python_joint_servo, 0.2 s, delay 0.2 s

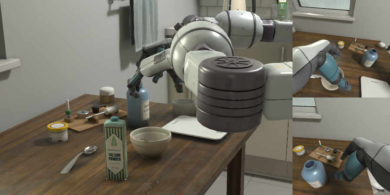R joints -9 81 49 101 74 -47 55, 696 -663 153, 34 37 -86, 79 -61 4, 30, tips 21 21 153, 22 90 154, 8 54 92. L joints 126 12 -87 107 52 -67 110, 673 -308 202, -6 -54 -84, -100 7 2, 110, tips 22 7 153, 30 -123 155, 6 -123 154. Torso joints 290. Base. Camera 731 1072 585, -2 -96 -28, -100 2 -3
right.servo_j([-0.163, 1.409, 0.859, 1.771, 1.299, -0.829, 0.968])
right.gripper.move(0.030)
right.move_thumb(0.021, 0.021, 0.153)
right.move_index(0.022, 0.090, 0.154)
right.move_middle(0.008, 0.054, 0.092)
left.servo_j([2.205, 0.216, -1.512, 1.867, 0.904, -1.172, 1.915])
left.gripper.move(0.110)
left.move_thumb(0.022, 0.007, 0.153)
left.move_index(0.030, -0.123, 0.155)
left.move_middle(0.006, -0.123, 0.154)
torso.move(0.290)
base.move(0.000, 0.000, 0.000)

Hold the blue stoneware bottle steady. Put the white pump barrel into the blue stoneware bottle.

right.servo_j([-0.237, 1.597, 0.675, 1.626, 1.206, -0.532, 1.387])
right.gripper.move(0.028)
right.move_thumb(0.021, 0.024, 0.153)
right.move_index(0.021, 0.092, 0.154)
left.servo_j([2.048, 0.126, -1.503, 1.698, 0.712, -0.932, 1.989])
left.gripper.move(0.111)
left.move_thumb(0.022, 0.008, 0.153)
